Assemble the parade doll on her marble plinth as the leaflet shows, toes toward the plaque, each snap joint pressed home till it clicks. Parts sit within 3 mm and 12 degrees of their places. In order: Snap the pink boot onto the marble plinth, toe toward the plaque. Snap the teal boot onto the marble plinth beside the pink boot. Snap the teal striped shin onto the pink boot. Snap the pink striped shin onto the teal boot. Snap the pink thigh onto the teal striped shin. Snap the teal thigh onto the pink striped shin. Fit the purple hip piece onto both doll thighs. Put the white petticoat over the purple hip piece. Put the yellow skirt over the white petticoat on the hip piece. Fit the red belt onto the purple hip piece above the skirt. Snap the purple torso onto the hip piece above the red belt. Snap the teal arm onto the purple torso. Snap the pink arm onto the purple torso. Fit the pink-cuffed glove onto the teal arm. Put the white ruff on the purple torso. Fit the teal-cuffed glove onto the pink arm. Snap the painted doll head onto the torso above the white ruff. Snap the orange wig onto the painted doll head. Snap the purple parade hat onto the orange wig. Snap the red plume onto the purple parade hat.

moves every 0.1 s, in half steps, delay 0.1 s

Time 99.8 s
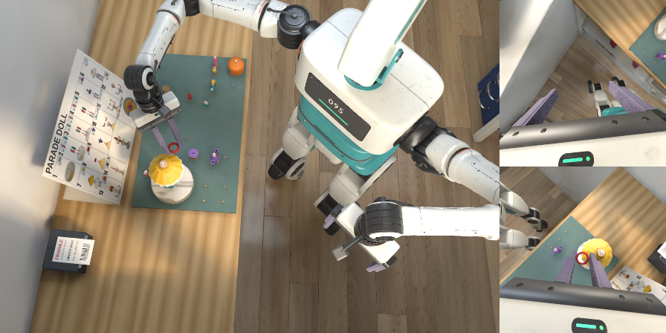C570 R449799367520592466413501451032e461748458 L565761294500600500432500573128e640694296

R474494464499508501500
R489510485
R496512498
hold
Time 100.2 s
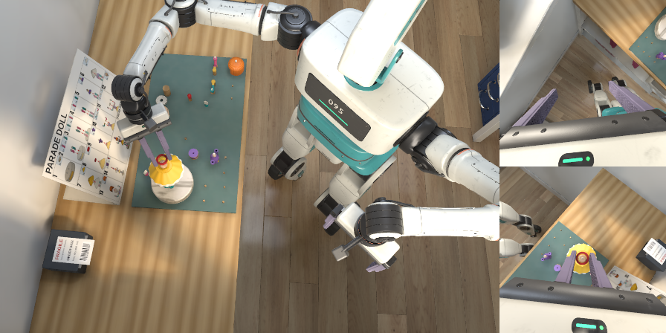C570 R444799360518592465411500455032e460747453 L565761294500600500432500573128e640694296

R500502500
hold
hold
R500500500
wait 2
R500512500
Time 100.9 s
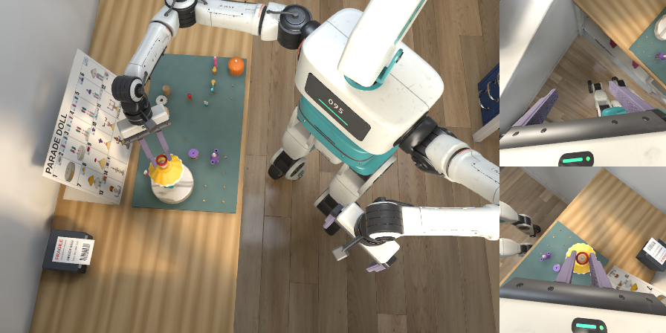C570 R444799360518592465411500455032e460747453 L565761294500600500432500573128e640694296

R499524499
R500528500
R500524500
R500520500501502501500
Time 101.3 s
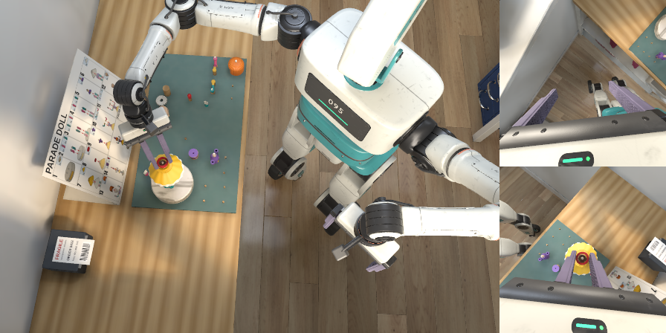C570 R444804360518592465411500455032e460749454 L565761294500600500432500573128e640694296

R500516500
R500510500500500500500
hold
hold
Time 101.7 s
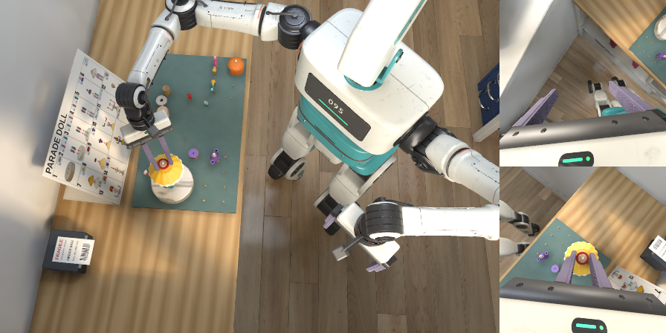C570 R444807360517592465411500455032e460750454 L565761294500600500432500573128e640694296

R500500500500500500511
hold
hold
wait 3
R500496500
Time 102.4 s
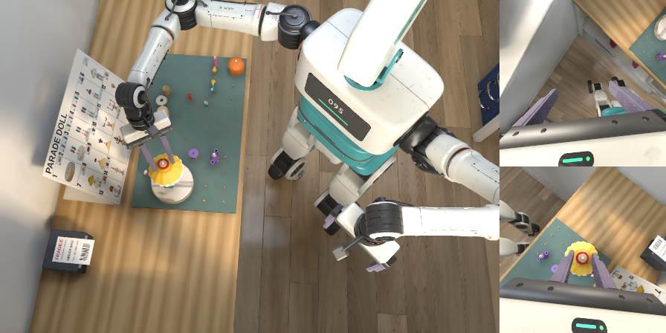C570 R444807360517592465411500455043e460750454 L565761294500600500432500573128e640694296

R500486500
R500472500500500500485
R501450501501500501500
R507440504504502502500
